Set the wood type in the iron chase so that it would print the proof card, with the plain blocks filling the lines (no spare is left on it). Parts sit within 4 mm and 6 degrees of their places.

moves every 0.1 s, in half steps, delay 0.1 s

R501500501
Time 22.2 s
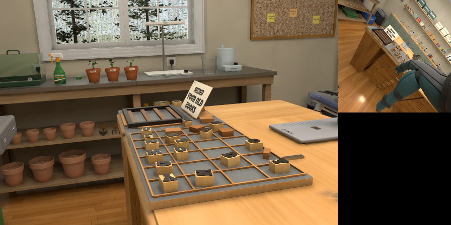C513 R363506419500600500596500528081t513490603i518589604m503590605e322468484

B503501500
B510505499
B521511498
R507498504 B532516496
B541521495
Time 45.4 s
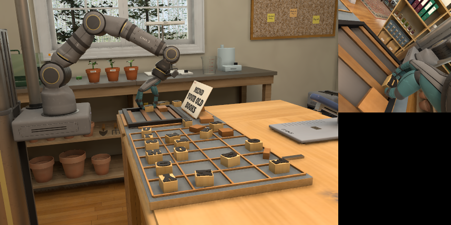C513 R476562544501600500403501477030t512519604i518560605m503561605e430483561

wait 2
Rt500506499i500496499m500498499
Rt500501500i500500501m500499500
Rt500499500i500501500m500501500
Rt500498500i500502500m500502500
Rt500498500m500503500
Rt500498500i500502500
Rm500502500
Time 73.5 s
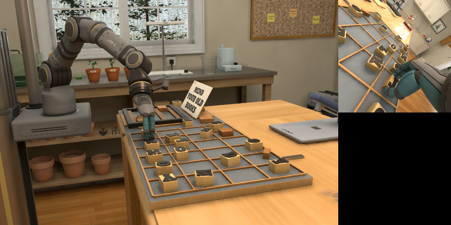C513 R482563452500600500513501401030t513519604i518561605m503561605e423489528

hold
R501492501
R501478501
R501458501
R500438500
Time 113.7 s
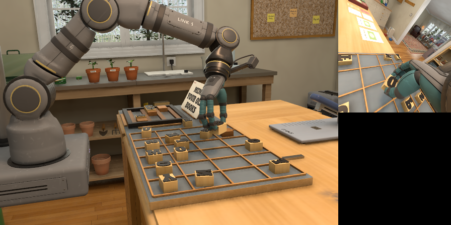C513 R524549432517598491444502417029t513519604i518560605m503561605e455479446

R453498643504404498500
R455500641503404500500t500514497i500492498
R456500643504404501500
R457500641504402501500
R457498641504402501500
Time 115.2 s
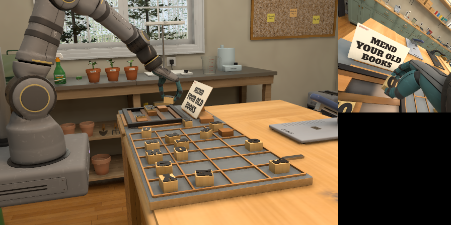C513 R496549522491598519599510492029t512519604i518560605m504561605e433469453

R477524591503438503500
R488524557503460503500
R494522530
R499512510501492501500
R501506501
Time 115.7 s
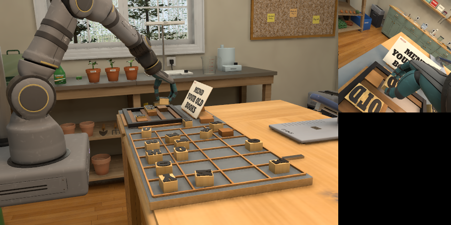C513 R492554535484597516597512522029t512519604i518560605m504561605e440472456

hold
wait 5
Rt502514497
hold
hold
R501506499500502500500
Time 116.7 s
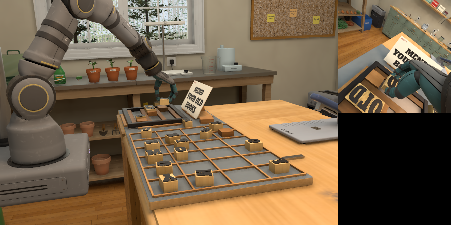C513 R492554535484597516597512522029t512519605i518560605m504561605e440473456

R503514500
R503524500
R500530500499502501500
R501528499
R501522499
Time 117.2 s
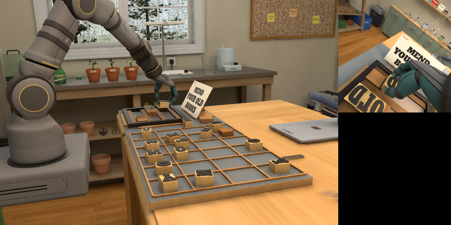C513 R492557535484597516597512521029t512519605i518560605m504561605e441474458

R504512498
R504506498501500499500
R503506500503500491500
R497506500504500487500
R494508500504500481500
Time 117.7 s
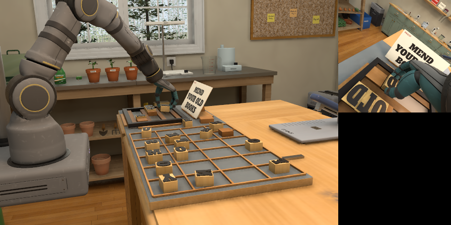C513 R493560536486598517597510521029t512519605i518560605m504561605e441474460

R493506502504500481500
R494504500504500487500
hold
hold
hold
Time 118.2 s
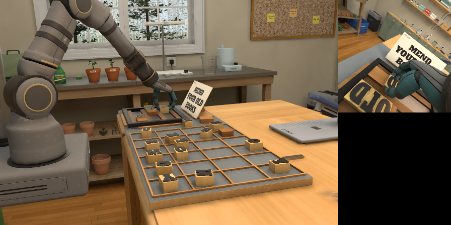C513 R492561536495598519598501521029t512519605i518560605m504561605e437473461

hold
Rt501507499i500496499m500497499
Rt500499500i500499500m500499500
Ri500501500m500501500
Rt500498500i500502500m500502500
Rt500498500i500502500m500503500
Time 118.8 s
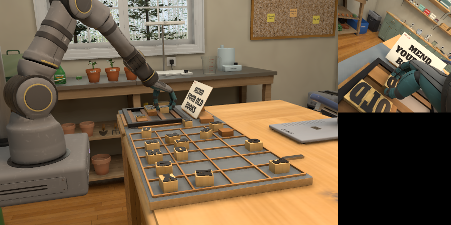C513 R492562536495598519598501521033t512517605i518562605m504562606e437473461

Rt500497500i500503500m500503500
hold
Ri500501500
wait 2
R501494499
R501486499
R503474497
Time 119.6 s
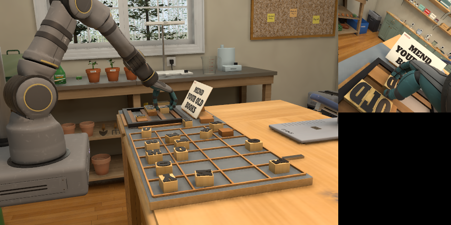C513 R492561536495598519598501521038t512514605i518564605m503565606e437473461

R503462494t501500500
R509456479499500499500
R518460454497502497500
R536470421494504497500
R551484391493506499500
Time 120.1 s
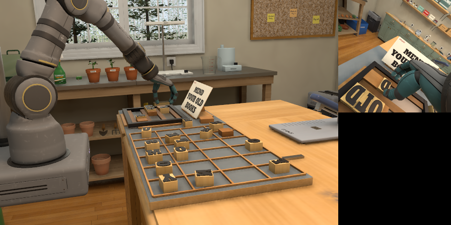C513 R493554532496598518598500520038t513514605i518564605m503565606e434470455

R563492375490506499500
R570498373490508499500
R572500386487508499500
R572500406487508499500
R571500427487508499500
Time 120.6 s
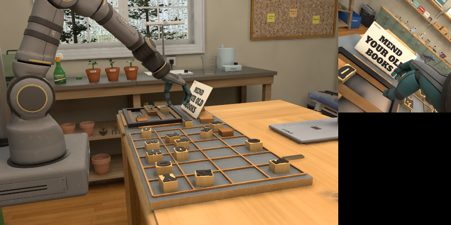C513 R505553510498599513599500516038t513514605i518564605m503565606e433468449

R572500450489508498500
R571502471489508498500
R569506491490508499500
R564514502490508499500
R551520510493506499500
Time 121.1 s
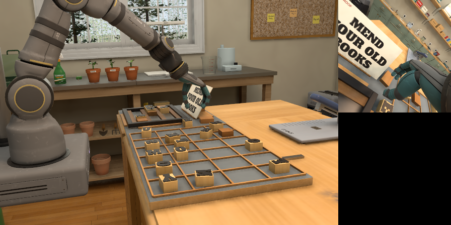C513 R521553500499600504600500510038t513514605i518564605m503565606e442472450

R537524510494504497500
R521522506
hold
R503508500500500500500
hold
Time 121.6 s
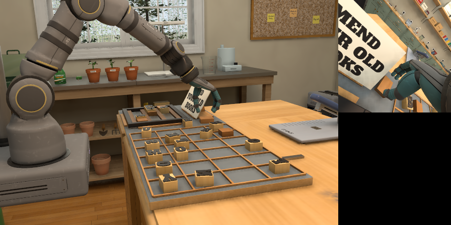C513 R527557501500600500600500507038t513514605i518564605m503565606e446475453

hold
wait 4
Rt500494500i499506500m500505500
Rt500492500i499508500m500507500
Rt500493500
hold
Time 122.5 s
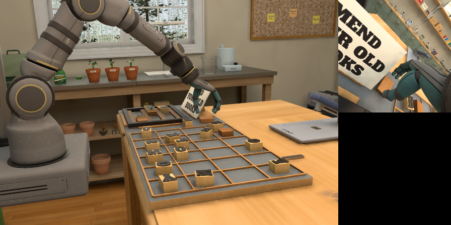C513 R527558501500600500600500507046t513510605i518569605m503569606e447475453

hold
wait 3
R501506499
R501516499
R501528499499500501500
R500534500
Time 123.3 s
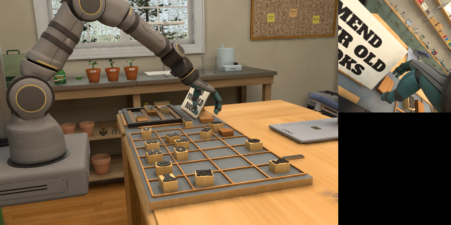C513 R527560501500600500600500507053t513507605i517572605m503572606e447476454

R500530500
R500518500
hold
hold
hold
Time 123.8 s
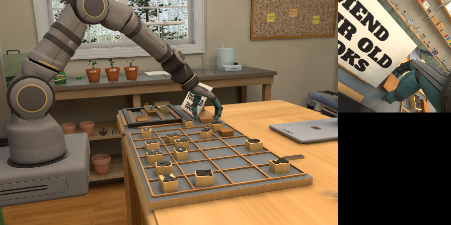C513 R527564501500600500600501507053t513507605i517572605m503572606e448477455

Rt500503500i500497500m500497500
Rt500505500i500494500m500495500
Rm500495500
Rt500504500i500495501m500494500
Rt500504500i500496500
Rt500504500m500498500
Rt500510499i500495499m500498499
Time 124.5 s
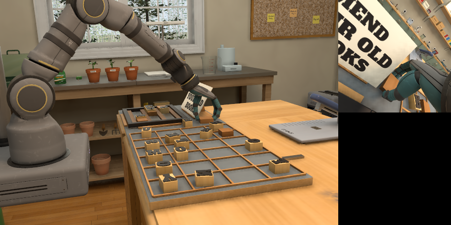C513 R527564501500600500600501507042t513511605i517565605m503566606e448477455

Rt501514498i500493499m500497499
hold
Rt501515498i500490499m500494499
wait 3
R501498499t501513498i500492499
R501494499t501512498m500495499
